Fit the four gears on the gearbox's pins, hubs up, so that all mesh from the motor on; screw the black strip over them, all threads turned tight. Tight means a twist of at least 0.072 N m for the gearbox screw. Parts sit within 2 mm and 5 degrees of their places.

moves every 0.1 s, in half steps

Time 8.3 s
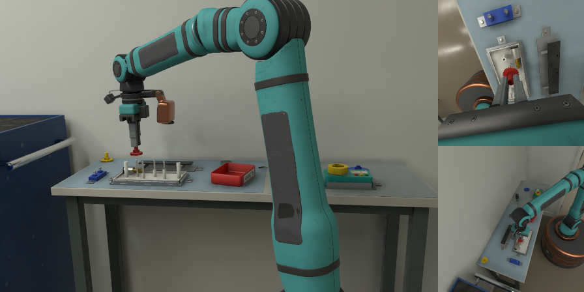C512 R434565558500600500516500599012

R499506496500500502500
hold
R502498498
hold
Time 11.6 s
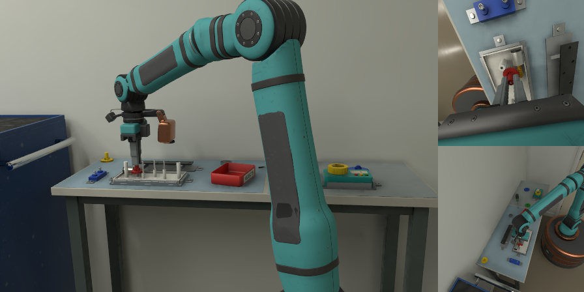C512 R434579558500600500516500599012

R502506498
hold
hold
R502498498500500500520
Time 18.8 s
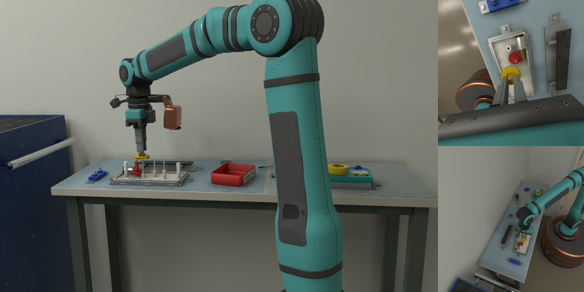C512 R440568553500600500516500599012

hold
R502498498
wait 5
R502498498
hold
R501502496
R501506496
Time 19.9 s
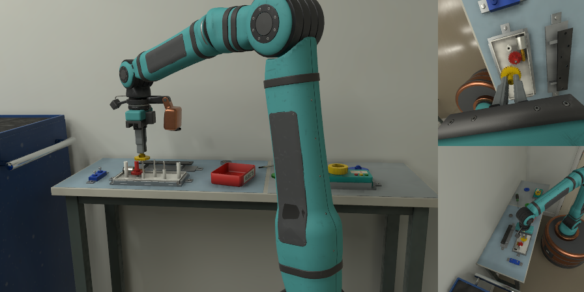C512 R440568553500600500516500599012

R502510498
R502510498
R502512498
R502510498
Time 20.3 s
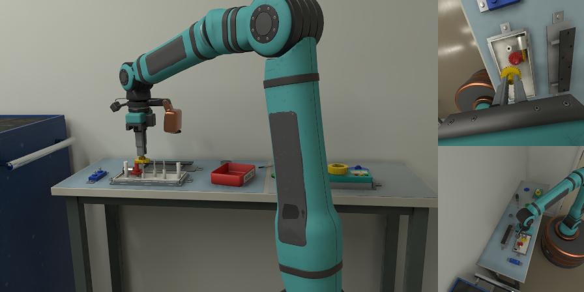C512 R440570553500600500516500599012

R502512498
R502510498
R502512498
R502510498
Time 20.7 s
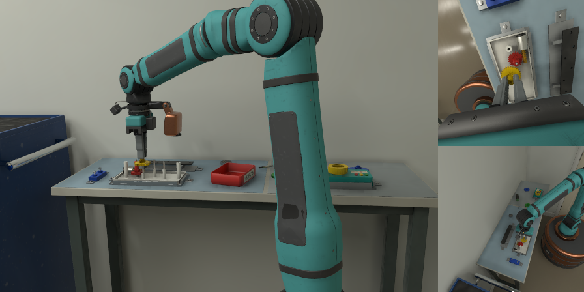C512 R440573553500600500516500599012

R502512498
R502512498
R502512498
R502510498
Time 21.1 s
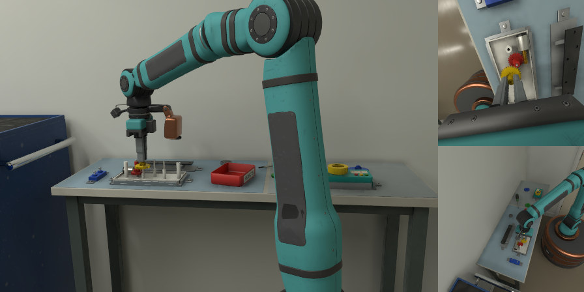C512 R440575553500600500516500599012

R502510500
R502510500
R502512500
R502512498
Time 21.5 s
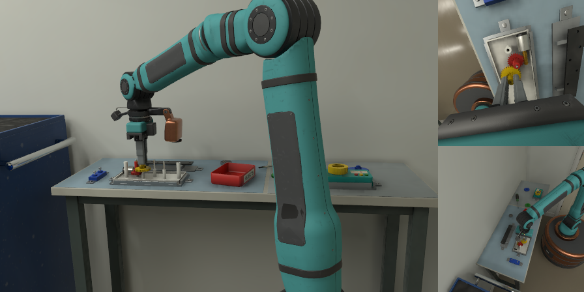C512 R440577553500600500516500599012

R502510498
R502510498
R502508498
hold
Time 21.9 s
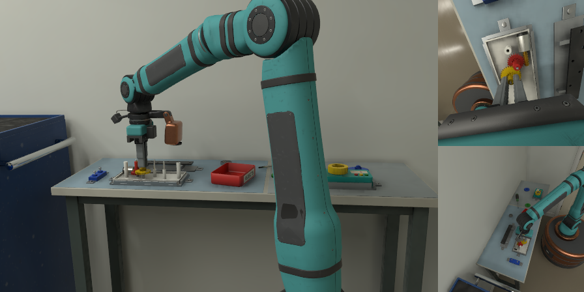C512 R440579553500600500516500599012

hold
hold
R502500498500500500520
hold
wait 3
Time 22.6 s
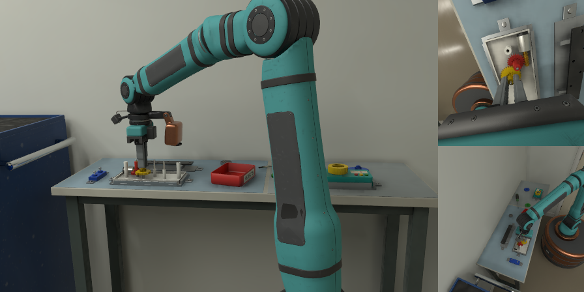C512 R440580553500600500516500599022

hold
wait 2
R502488498
R504472497
R518452499
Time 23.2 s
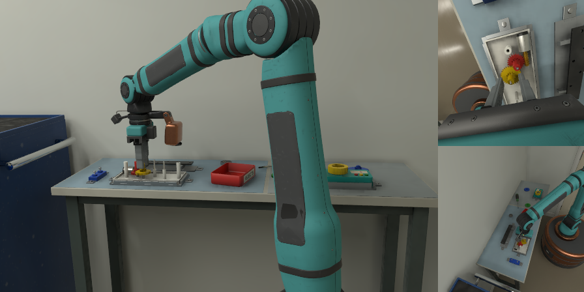C512 R440579553500600500516500599032

R542436499
R575432502
R608442502
R630456503
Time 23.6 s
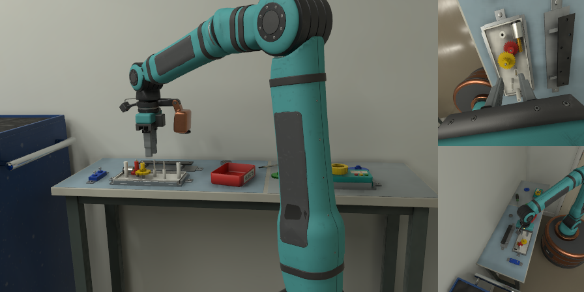C512 R449569553499600500516500599032

R644474502
R648484502500498498500
R651492503
R651496504
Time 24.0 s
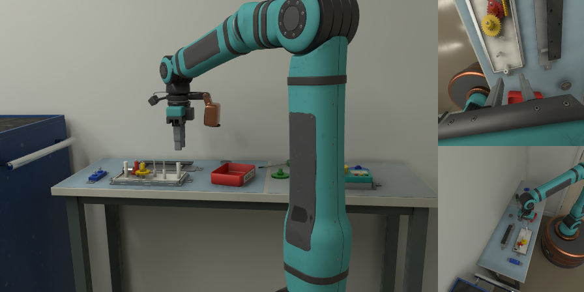C512 R472566554499600500516501599032

R652498502
R652498503
R652498503
R652498503
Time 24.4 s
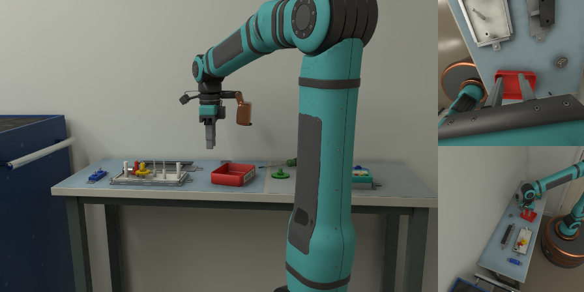C512 R495566555499600500515501599032

R652500503
R652502503
R652504503
R650512503
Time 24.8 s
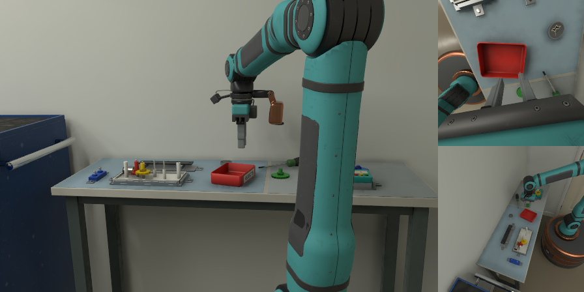C512 R519566555499600500515501599032

R648522503
R632536504
R610552503
R577564500
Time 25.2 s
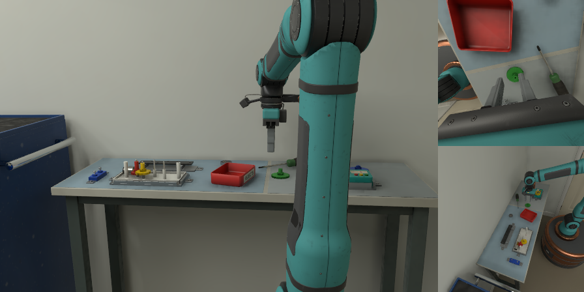C512 R540571556499600500515500599032

R544568499
R522560499
R508546499
R502530498
